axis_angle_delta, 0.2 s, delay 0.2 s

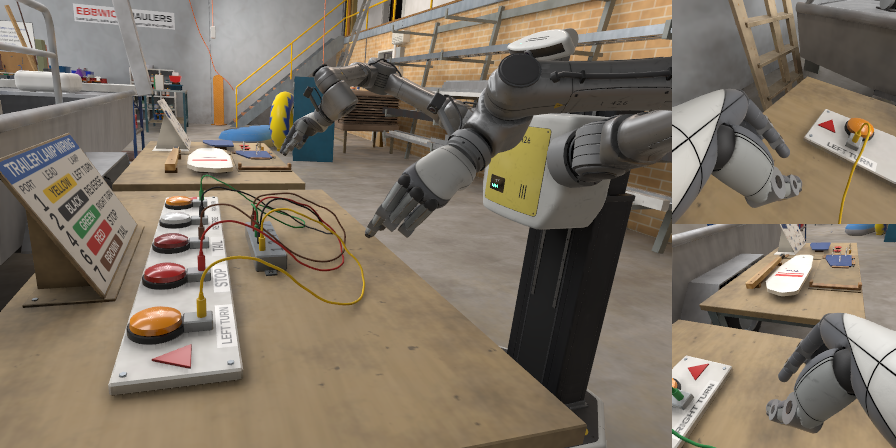R 664 -360 190, 60 2 -80, 1 -100 -2, 13, tips 15 30 134, 16 71 135, 7 47 80, -11 44 71. L 669 418 190, 45 -39 -80, -65 -76 0, 13, tips 15 -30 135, 16 -71 135, 7 -47 80, -11 -43 71. Base. Camera 909 984 370, -29 -91 -29, -96 28 5

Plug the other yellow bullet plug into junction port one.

right position: -0.1 -0.5 0.0; rotation: -0.80 0.17 -0.58 0.3; gripper: 1.3; thumb: 0.0 0.0 0.0; index: 0.0 0.0 0.0; middle: 0.0 0.0 0.0; ring: 0.0 0.0 0.0
left position: 0.0 0.0 0.0; gripper: 1.3; index: 0.0 0.0 0.0; middle: 0.0 0.0 0.0; ring: 0.0 0.0 0.0
base: 0.0 0.0 0.0
